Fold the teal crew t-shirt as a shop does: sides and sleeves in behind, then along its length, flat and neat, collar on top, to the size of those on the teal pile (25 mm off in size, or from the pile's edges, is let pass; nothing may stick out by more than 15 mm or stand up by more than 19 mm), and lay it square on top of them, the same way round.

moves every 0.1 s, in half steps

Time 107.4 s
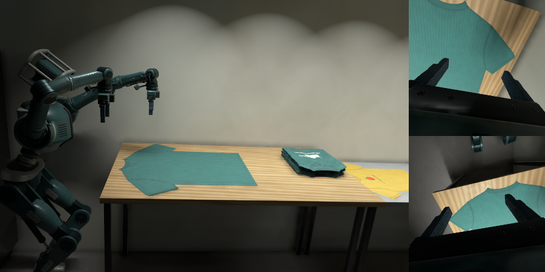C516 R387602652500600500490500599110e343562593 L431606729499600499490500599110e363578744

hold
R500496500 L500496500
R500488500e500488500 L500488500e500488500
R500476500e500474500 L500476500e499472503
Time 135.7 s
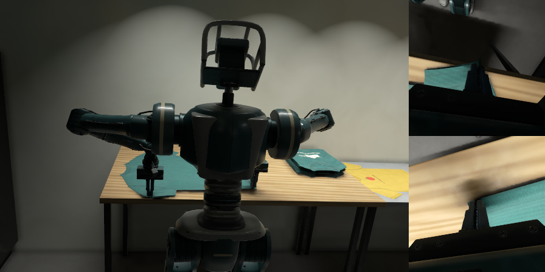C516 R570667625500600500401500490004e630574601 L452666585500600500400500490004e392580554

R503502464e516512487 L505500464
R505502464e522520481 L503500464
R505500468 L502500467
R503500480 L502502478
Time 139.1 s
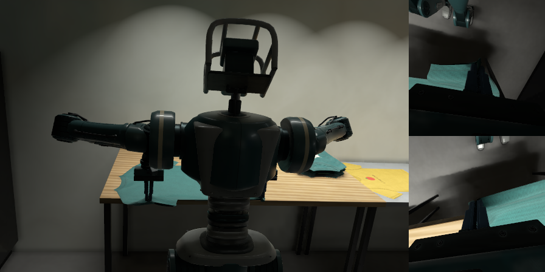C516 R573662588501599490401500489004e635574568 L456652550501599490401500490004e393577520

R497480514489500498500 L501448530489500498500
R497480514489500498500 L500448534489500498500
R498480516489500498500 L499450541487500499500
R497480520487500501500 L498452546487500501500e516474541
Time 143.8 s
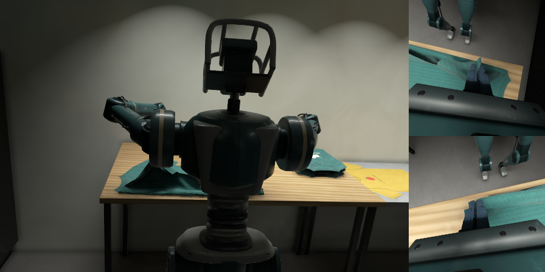C516 R570652612505585448401500490004e613577587 L454628606506586449401500489004e421570566

R503500480e513490495 L501500480 B510500500
R502500478 L502500478 B512500500
R502500478 L503500475 B513500500
R503500475 L503500475 B513500500
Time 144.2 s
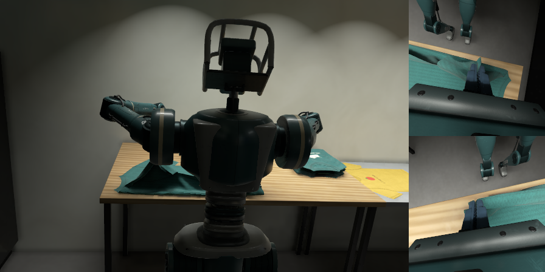C516 R570652612505585448401500490004e615576590 L454628606506586449401500489004e417569568

R502500473 L502500473 B513500500
R504500471 L502500471 B514500500
R503500469 L501500470 B515500500
R503500469 L503500469 B516500500
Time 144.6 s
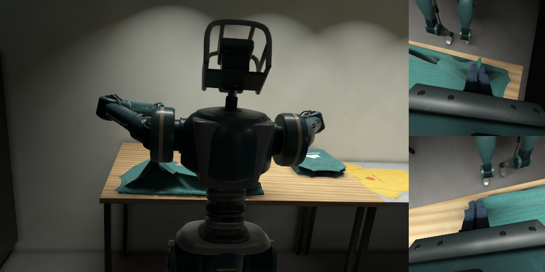C516 R570652612505585448400500490004e619575594 L454628605505586449401500489004e413569571

R503500469 L503500469 B516500499
R503500469 L503500469 B516500499
R502500467 L502500467e485494482 B517500500
R504500466 L504498466e488492485 B517500500
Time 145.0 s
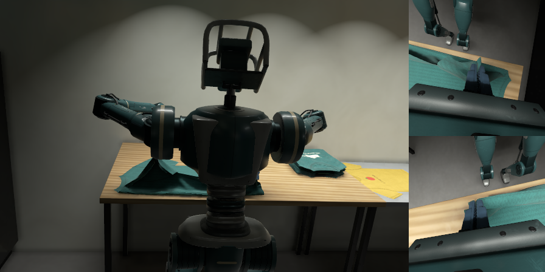C516 R570652612505585448400500490004e622575599 L454629606505586449401500489004e409569574

R504500466 L504500466497500499500 B518500500
R503500464 L503500464 B518500500
R503500464e513494490 L501500465 B518500500
R503502464e513492490 L502500467e494494490 B517500500
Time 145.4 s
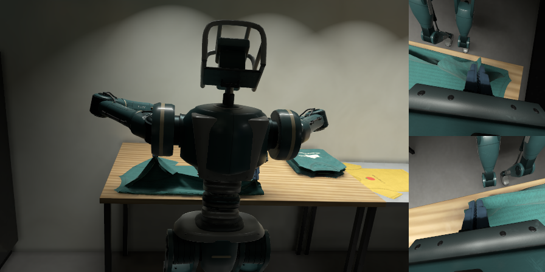C516 R570652612505585448400500490004e625574604 L454628606506585448401500489004e405568578

R504500466 L503500464e486500480 B517500500
R504500466 L503500464 B517500500
R502498467 L502498467 B517500500
R501502465 L502500467 B517500500
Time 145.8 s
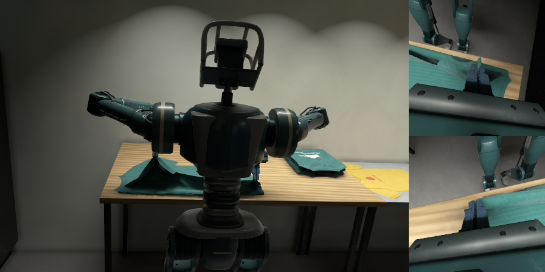C516 R570652612505585448400500490004e628573608 L454629606506585448401500490004e401568581

R502500467 L502500467 B517500500
R505500468 L503500469 B517500500
R503500469 L503500469 B516500500
R504500471 L503498469 B515500500
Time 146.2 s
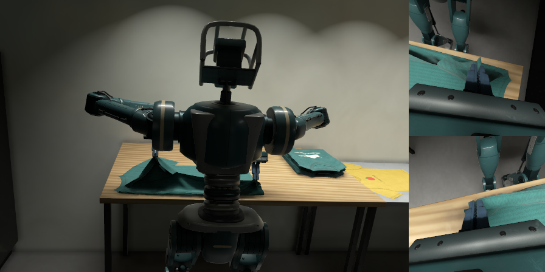C516 R570652612505585448400500490004e630574613 L454629606506585448401500490004e398569584

R504500471 L504498471 B514500500
R502500471 L502500473 B514500500
R502500473 L501500474 B514500499
R503500475 L501500476 B513500499
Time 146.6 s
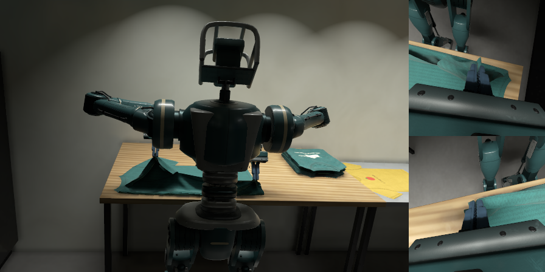C516 R570652612505585448400500490004e632574617 L454628606506585448401500490004e395569586

R502500478 L502500478 B512500500
R503500480 L502500478 B510500500
R501500480 L503500480 B510500500
R502500482 L502500482 B509500500
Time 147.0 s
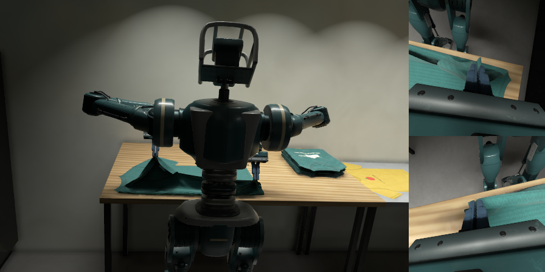C516 R570652612505585448400500490004e633574620 L454628606505585448401500490004e394570589

R501500485 L502500484 B508500500
R501500487e501496497 L501500487 B507500500
R501500487e500494500 L501498487e497494493 B506500500
R501500491 L501498491 B505500500
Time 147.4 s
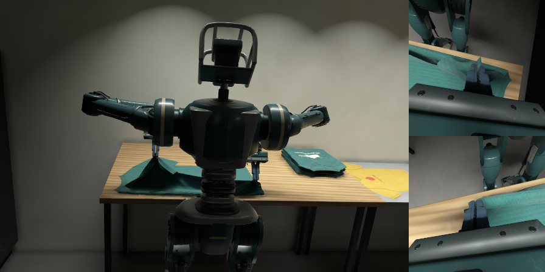C516 R570652612505585448400500490004e633574622 L454628606506585448401500490004e393570590

R502500493 L500500494 B504500500
L500502494
R501500497 L500500496 B501500500
R499500498
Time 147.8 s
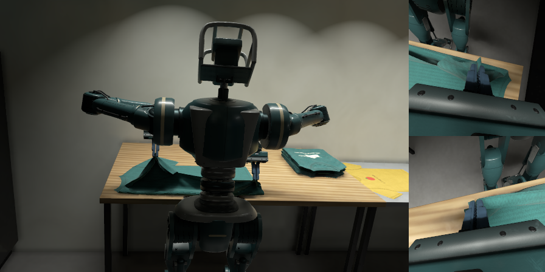C516 R570652612505585448400500490004e634574623 L454629606506585448401500490004e392570590

hold
hold
L500500500
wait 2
R502504495496500500500 L501506487496500500500
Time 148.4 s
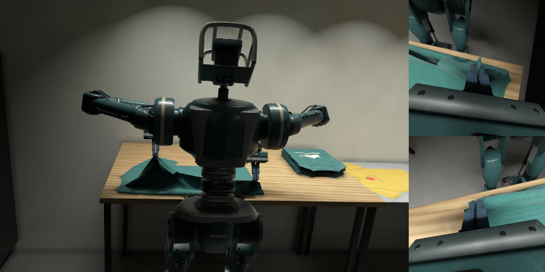C516 R570652612505585448400500490004e634574623 L454629606506585448401500490004e392570590

R503506490493500498500 L501512474493500498500
R502508489491500499500 L502516471491500499500
R501508491491498499500 L501518476491500499500
R502508493491498499500 L500520483491500499500
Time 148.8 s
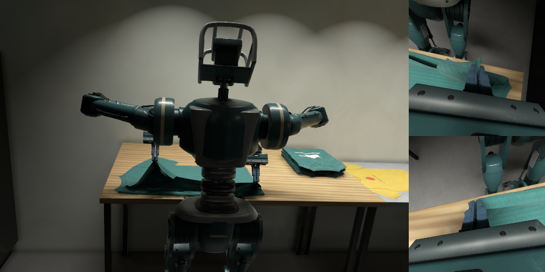C516 R571654610506581442401500490004e633575624 L454632600506581442401500490004e392572590

R500506496491500499500 L499518492491500499500
R500506500491500499500 L500520500491500499500
R500508504491500499500 L500520506491500499500
R500508506491500499500 L499522515491500499500
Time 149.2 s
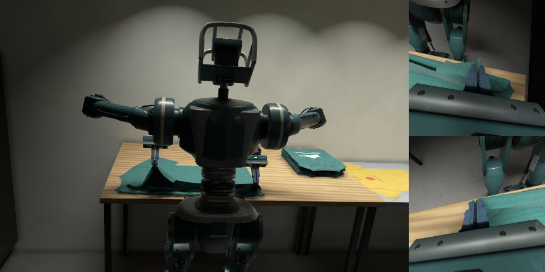C516 R571656610507577437401500490004e631577626 L454636601507577437401500489004e393574592

R498508507489500500500 L498522522491500499500
R497508510489500500500 L498522527489500500500
R499508513491500499500 L497524531491500499500
R499508513491500499500 L495526532491502499500
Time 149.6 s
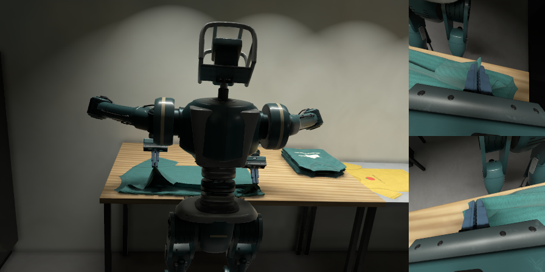C516 R570657612507572431401500490004e629579628 L454641607507572431401500489004e396576598

R499508513491500499500 L496526529491502499500e519508531
R498510511493500498500 L496526529494500500500e521508531
R500510511496500500500 L496526529496500500500e519512527
R500510511496500500500 L496528529e518510525
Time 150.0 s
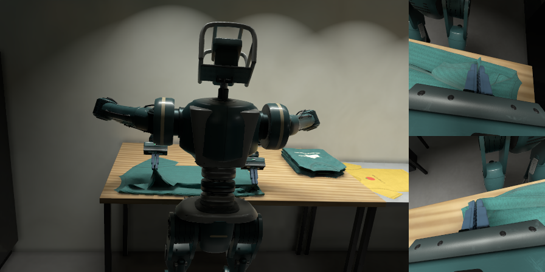C516 R570659615507569428400500490004e626581630 L453647613507568427401500490004e400578604

R499510513 L498530529498500501500e518512523
R499512513496498500500 L499530530498500501500
R500512511 L496530529496500500500
R498512511496500500500 L495530532
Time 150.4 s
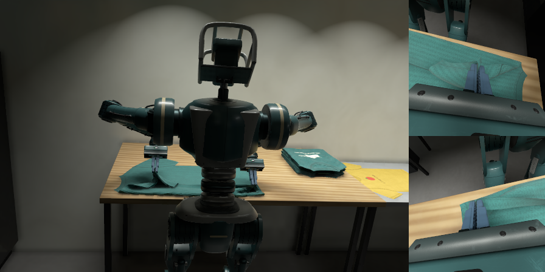C516 R570662617508567426401500489004e623583632 L452653619508566426401500490004e404582610

R498512511 L497532531497500499500
R498512511497500499500 L498534533498500501500
R501512513496500501500 L497534531496500501500
R499512513496500501500 L496534534
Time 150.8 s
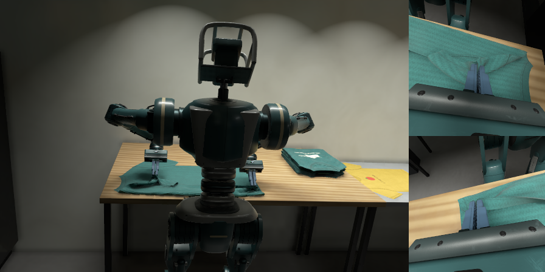C516 R570664620508565424401500490004e621585633 L452660626508564424401500489004e410586615

R498512511497500499500 L497532531497502499500
R498508507 L499520520
L498508507500500500500
hold
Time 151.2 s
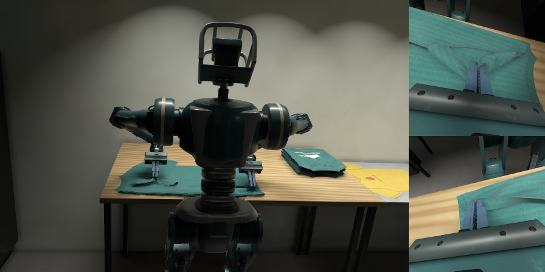C516 R569666621508564424401500490004e619587634 L451664630508564423401500490004e414590618

L500500500
hold
R502500499 L500500500
R503498490 L493500494
R504500483e506492498 L487500490
